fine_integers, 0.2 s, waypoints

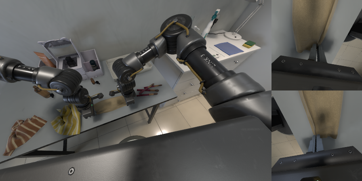R 403 -20 13, 1 0 -100, 98 17 1, 2. L 371 202 14, 0 1 -100, -98 -18 0, 6. Base. Head -11 55. Camera 120 -14 561, 56 -11 -82, -19 -98 0
40316,-1959,1326,20142,24020,77,216,37062,20246,1371,-24074,20104,62,575,0,0,0,-1893,9671

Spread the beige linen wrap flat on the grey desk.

40338,-1956,1210,20145,24026,62,411,37075,20257,1151,-24087,20118,92,0,18,0,-3,-1893,9671
